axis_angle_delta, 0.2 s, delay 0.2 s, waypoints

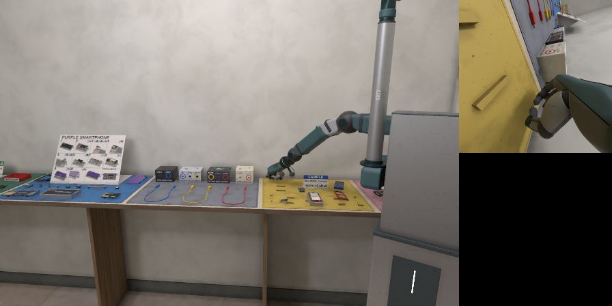R 291 760 866, 54 22 -82, -37 93 0, 2, tips 18 34 106, 19 58 108, 7 43 66. Base. Camera -1206 -58 1405, 77 59 -22, 61 -79 -1

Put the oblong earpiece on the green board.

position: -3.9 -8.0 3.0; rotation: -0.50 -0.42 -0.76 0.3; gripper: 0.0; thumb: 0.0 0.3 -0.1; index: 0.0 -0.2 -0.1; middle: 0.0 0.1 0.1
base: 0.0 0.0 0.0
